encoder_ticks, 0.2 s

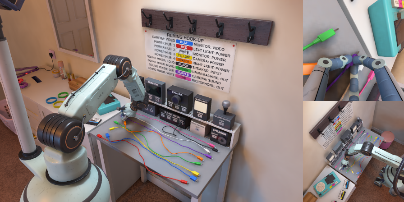R joints -12 63 83 -109 -46 102, 540 300 17, -1 71 -71, 86 37 35, 5, tips 0 -12 145, 5 3 143, -11 9 146. Torso joints 318. Base. Camera -289 -666 863, 65 56 -51, 64 -77 -4
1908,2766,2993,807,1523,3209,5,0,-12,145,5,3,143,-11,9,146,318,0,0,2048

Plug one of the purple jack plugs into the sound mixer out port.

1907,2765,2994,808,1523,3208,0,0,-5,142,0,-1,140,-1,1,140,318,0,0,2048
